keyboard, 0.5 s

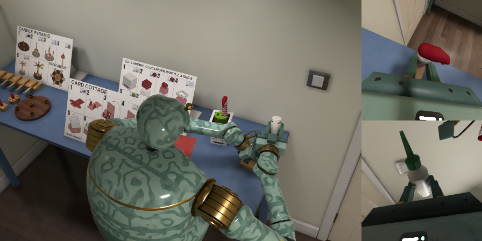R 307 1073 1076, 32 -7 94, -95 0 32, 37. L 279 1311 1097, 67 73 -17, -26 1 -97, 22. Base. Camera 1375, -4 69 72, 100 6 0

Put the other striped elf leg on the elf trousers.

R> x6 L> r29 w1 x9
